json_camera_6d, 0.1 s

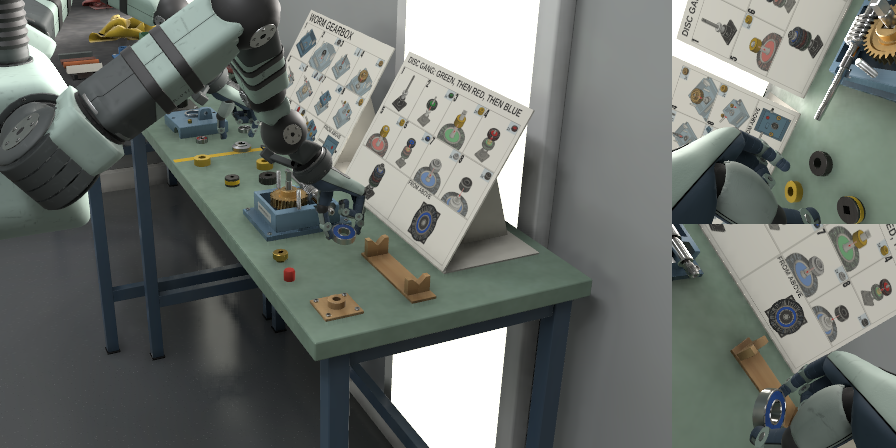R 12 10 1446, 4 95 30, 91 -16 39, 22, tips 13 16 104, 12 63 105, 6 38 52, -9 36 47. L -193 -179 1767, -12 80 58, -94 10 -33, 27, tips 12 -12 104, 13 -66 105, 5 -36 63, -8 -34 55. Base. Camera 695, 1 -91 -42
{"right": {"position": [0.012, 0.010, 1.446], "rotation": [-0.415, -0.255, 0.873, 0.909, -0.160, 0.386], "gripper": 0.022, "thumb": [0.013, 0.016, 0.104], "index": [0.012, 0.063, 0.105], "middle": [0.006, 0.038, 0.052], "ring": [-0.009, 0.036, 0.047]}, "left": {"position": [-0.193, -0.179, 1.767], "rotation": [0.323, 0.586, -0.743, -0.939, 0.102, -0.328], "gripper": 0.027, "thumb": [0.012, -0.012, 0.104], "index": [0.013, -0.066, 0.105], "middle": [0.005, -0.036, 0.063], "ring": [-0.008, -0.034, 0.055]}, "base": [0.000, 0.000, 0.000]}

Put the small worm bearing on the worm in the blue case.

{"right": {"position": [0.020, 0.008, 1.432], "rotation": [-0.418, -0.405, 0.813, 0.908, -0.165, 0.385], "gripper": 0.006, "thumb": [0.014, 0.029, 0.102], "index": [0.014, 0.051, 0.103], "middle": [0.006, 0.038, 0.052], "ring": [-0.009, 0.036, 0.048]}, "left": {"position": [-0.213, -0.175, 1.793], "rotation": [0.431, 0.632, -0.644, -0.885, 0.158, -0.438], "gripper": 0.027, "thumb": [0.012, -0.012, 0.104], "index": [0.013, -0.067, 0.105], "middle": [0.005, -0.036, 0.063], "ring": [-0.008, -0.034, 0.055]}, "base": [0.000, 0.000, 0.000]}
